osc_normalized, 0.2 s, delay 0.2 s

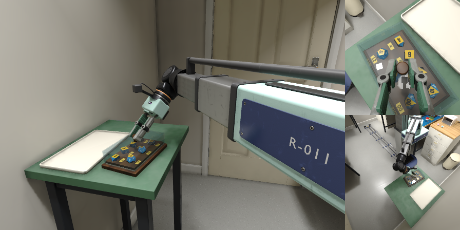R 550 -459 77, 44 54 -72, 78 -63 0, 21. Base. Camera 274 89 337, 26 -92 -31, -96 -26 -2

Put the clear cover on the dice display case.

[-0.001, 0.006, 0.094, 0.000, 0.000, 0.000, -0.28, 0.000, 0.000, 0.000]
